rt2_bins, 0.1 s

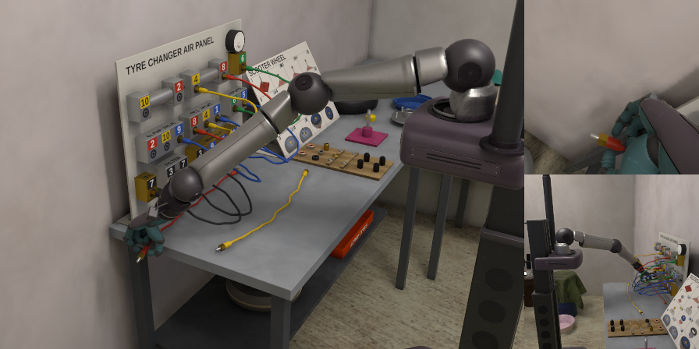R 681 388 781, -1 9 -100, 100 9 0, 11, tips 17 28 106, 17 66 108, 7 44 74, -10 40 66, -21 39 60. Base. Camera -173 1310 1616, 44 -78 -45, -87 -50 1

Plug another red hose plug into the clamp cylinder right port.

0 128 128 128 128 128 128 244 128 128 128 128 128 128 128 128 128 128 128 128 128 128 128 128 128 128
